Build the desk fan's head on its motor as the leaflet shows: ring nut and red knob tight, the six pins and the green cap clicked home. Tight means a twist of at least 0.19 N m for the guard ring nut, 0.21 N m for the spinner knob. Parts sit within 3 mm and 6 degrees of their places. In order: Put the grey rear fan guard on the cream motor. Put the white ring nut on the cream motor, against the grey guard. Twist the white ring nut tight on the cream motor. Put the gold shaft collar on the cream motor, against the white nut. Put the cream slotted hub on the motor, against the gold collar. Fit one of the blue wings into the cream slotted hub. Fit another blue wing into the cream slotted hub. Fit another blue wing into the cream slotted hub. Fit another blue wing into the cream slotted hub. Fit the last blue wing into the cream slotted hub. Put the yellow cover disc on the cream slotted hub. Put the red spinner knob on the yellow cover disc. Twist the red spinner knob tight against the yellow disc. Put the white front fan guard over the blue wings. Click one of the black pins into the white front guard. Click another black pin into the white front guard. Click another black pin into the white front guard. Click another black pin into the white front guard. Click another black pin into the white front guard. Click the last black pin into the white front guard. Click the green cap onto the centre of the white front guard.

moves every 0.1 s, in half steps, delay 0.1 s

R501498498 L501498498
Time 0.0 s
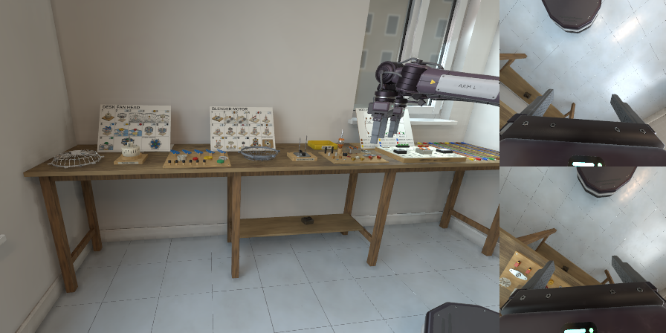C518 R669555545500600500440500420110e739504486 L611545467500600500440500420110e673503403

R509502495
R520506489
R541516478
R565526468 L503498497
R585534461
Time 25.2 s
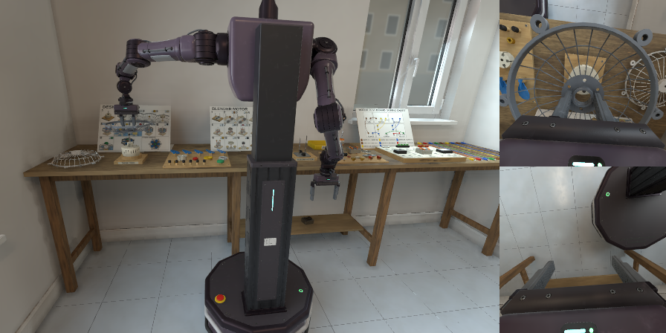C518 R597638543500600500401500487110e570529477 L345567592500600500401500484041e388477536

L500534494
L502538496502500501500
L503534499
L504526500
L503518497500500500500
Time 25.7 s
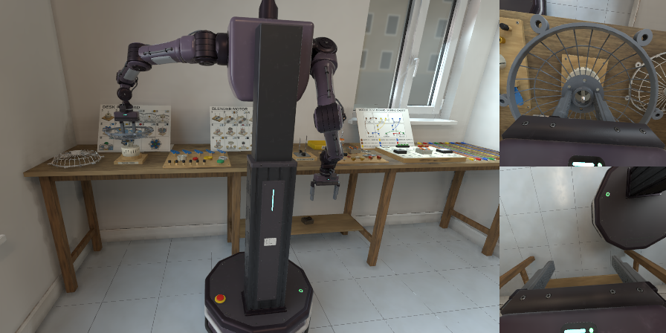C518 R597638543500600500401500487110e570529477 L344576591500600500401500484041e389481537

L502512496
L503506499
hold
L503498499
hold
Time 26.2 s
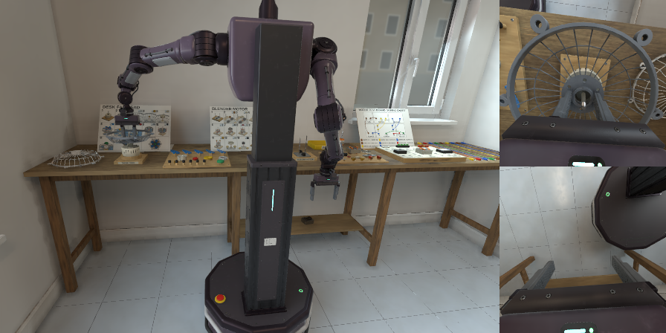C518 R597638543500600500401500487110e570529477 L345580591500600500401500484041e390483539

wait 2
L502498496
L502500496
L502502496
L503502499
L503500499
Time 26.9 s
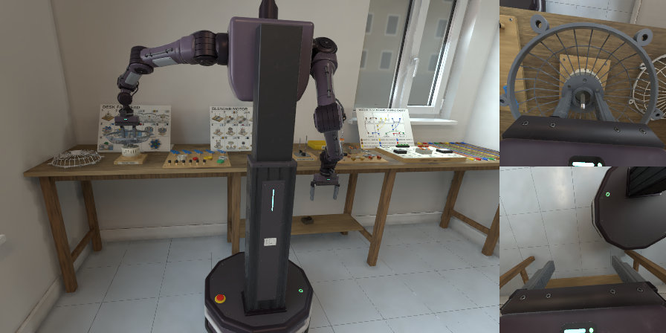C518 R597638543500600500401500487110e570529477 L344581591500600500401500484041e390483539

L503500499
L503502499
L503506497
L503508497
L503508499
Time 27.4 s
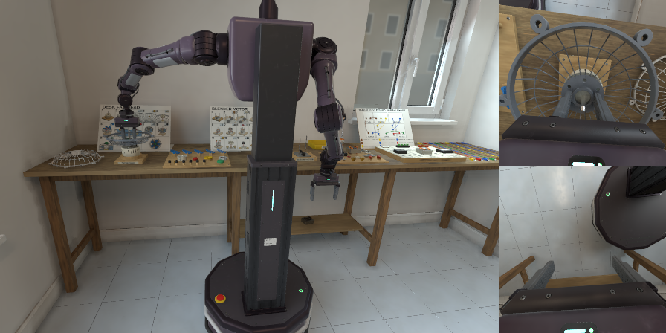C518 R597638543500600500401500487110e570529477 L344583591500600500401500484041e391484540

L503506499
L503506497
L503508497
L503508499
L503506499
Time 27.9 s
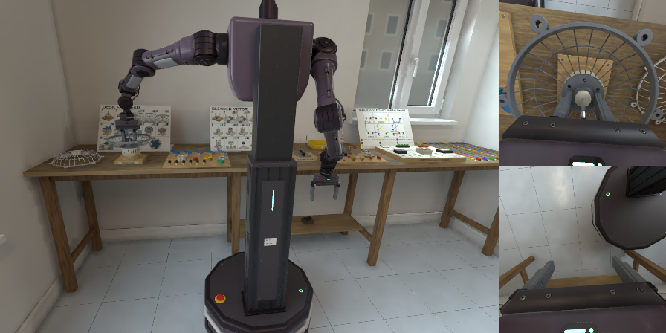C518 R597638543500600500401500487110e570529477 L344586591500600500401500484041e391486541

L503502497
L503500497
hold
hold
L503498499500500500514
L503498499500500500513
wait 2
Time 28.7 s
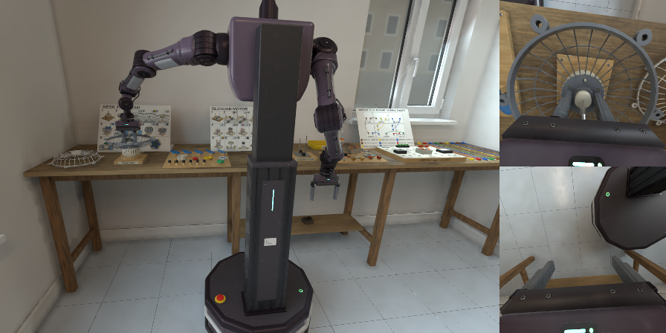C518 R597638543500600500401500487110e570529477 L344587591500600500401500484041e392487542

hold
hold
L502490496
L502474496
L503450497
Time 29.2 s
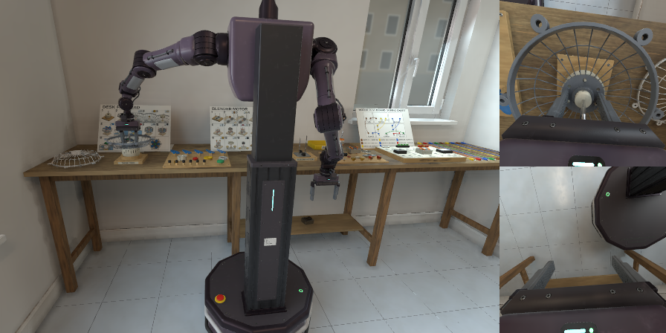C518 R597638543500600500401500487110e570529477 L344587591500600500401500484054e392486542

L505426498
L510422497500500500505
L522438498500502500500
L547462502500504500500e488476467
L576486505500508500500
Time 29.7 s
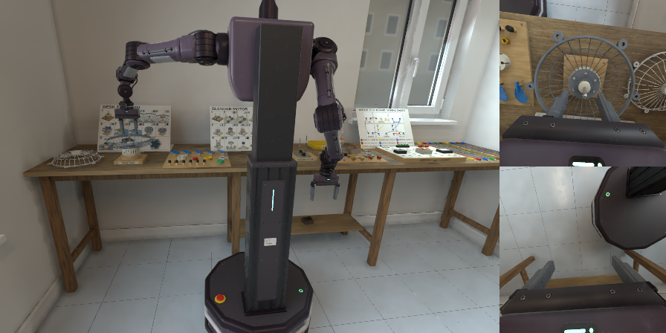C518 R597638543500600500401500487110e570529477 L346571591500600500401500485054e388478534

L601504507501510498500
L618516507499512497500
L624520508498512499500
L626522509500512500500
L626524509501512498500
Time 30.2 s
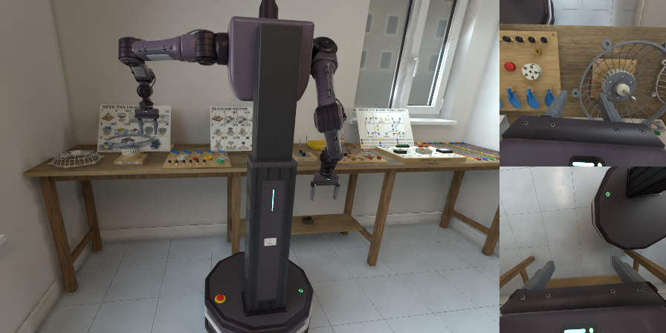C518 R597638543500600500401500487110e570529478 L373572593500600500400500494059e386477526

L626526509501512498500e504504523
L626528509500512500500
L624528508500512500500
L625530506501512498500
L624528508501514498500
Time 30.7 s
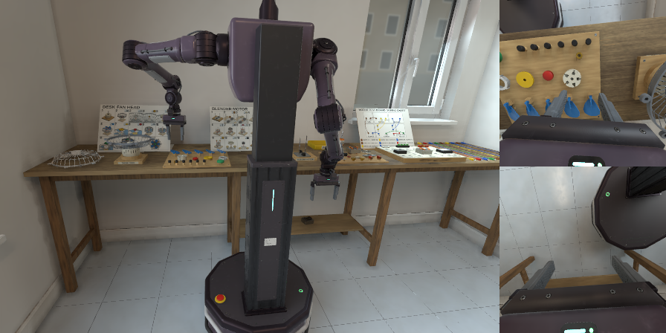C518 R597638543500600500401500487110e570529477 L407580595500600500400500506059e387479532

L624528510500514500500
L624528510500512500500e537526573
L624528508500512500500e544524577
L624530508500512500500e552526578
L616528507500512500500
